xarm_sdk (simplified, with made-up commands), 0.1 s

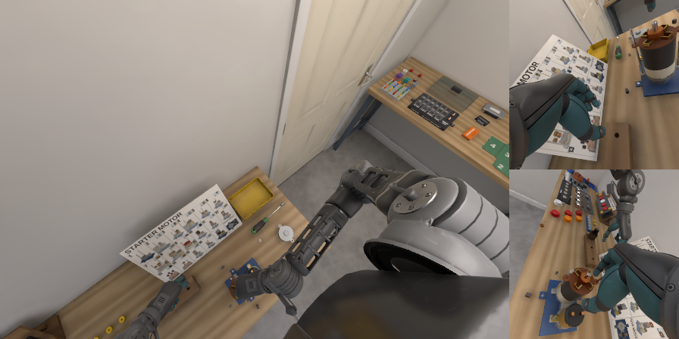R 167 22 236, 2 0 -100, 57 82 1, 31, tips 15 15 125, 15 79 125, 6 44 74, -10 41 66. L 341 210 173, 0 -1 -100, -34 94 -1, 38, tips 15 -20 124, 23 -73 125, 6 -73 125, -10 -40 66. Base. Camera 200 -46 1027, 28 -32 -90, -75 -66 0
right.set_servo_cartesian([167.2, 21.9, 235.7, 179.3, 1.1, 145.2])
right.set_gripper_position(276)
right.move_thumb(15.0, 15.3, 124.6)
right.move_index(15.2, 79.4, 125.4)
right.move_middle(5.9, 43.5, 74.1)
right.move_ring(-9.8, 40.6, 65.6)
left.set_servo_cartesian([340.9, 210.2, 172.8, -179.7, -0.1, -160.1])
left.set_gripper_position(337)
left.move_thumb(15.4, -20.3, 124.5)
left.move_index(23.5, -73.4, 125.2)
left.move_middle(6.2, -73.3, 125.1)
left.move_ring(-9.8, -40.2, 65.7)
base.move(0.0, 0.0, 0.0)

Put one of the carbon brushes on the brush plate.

right.set_servo_cartesian([147.6, -11.8, 219.7, 179.5, 2.1, 141.7])
right.set_gripper_position(156)
right.move_thumb(15.0, 24.3, 124.6)
right.move_index(15.2, 67.4, 125.4)
right.move_middle(5.8, 43.3, 74.4)
right.move_ring(-9.8, 40.1, 64.9)
left.set_servo_cartesian([341.1, 210.4, 172.9, -179.7, 0.0, -160.1])
left.set_gripper_position(334)
left.move_thumb(15.3, -20.5, 124.5)
left.move_index(23.9, -74.1, 125.1)
left.move_middle(6.1, -73.3, 125.1)
left.move_ring(-9.8, -40.2, 65.8)
base.move(0.0, -0.2, 0.0)
